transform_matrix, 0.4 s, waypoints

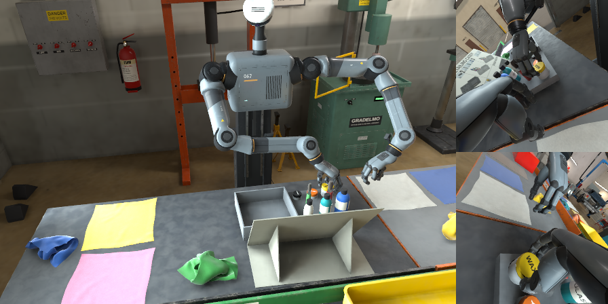R 377 248 903, 0 0 -100, 57 82 0, 45, tips 16 14 124, 26 77 125, 6 75 124, -14 43 56. L 408 430 942, 1 0 -100, -18 98 0, 44, tips 17 -16 124, 26 -77 125, 6 -77 124, -13 -41 66. Base. Camera 1511 -302 1782, -86 8 -50, 12 99 -4
right matrix: -0.823 0.568 0.004 0.377 0.568 0.823 -0.003 0.248 -0.005 0.000 -1.000 0.903; gripper: 0.045; thumb: 0.016 0.014 0.124; index: 0.026 0.077 0.125; middle: 0.006 0.075 0.124; ring: -0.014 0.043 0.056
left matrix: -0.983 -0.183 0.009 0.408 -0.183 0.983 0.004 0.430 -0.010 0.003 -1.000 0.942; gripper: 0.044; thumb: 0.017 -0.016 0.124; index: 0.026 -0.077 0.125; middle: 0.006 -0.077 0.124; ring: -0.013 -0.041 0.066
base: 0.000 0.000 0.000

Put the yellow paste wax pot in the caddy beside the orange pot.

right matrix: -0.823 0.568 0.004 0.376 0.568 0.823 -0.002 0.248 -0.004 0.000 -1.000 0.901; gripper: 0.030; thumb: 0.019 0.042 0.118; index: 0.025 0.063 0.122; middle: 0.006 0.062 0.120
left matrix: -0.983 -0.183 0.009 0.408 -0.183 0.983 0.005 0.430 -0.010 0.003 -1.000 0.942; thumb: 0.016 -0.016 0.124; index: 0.027 -0.076 0.125
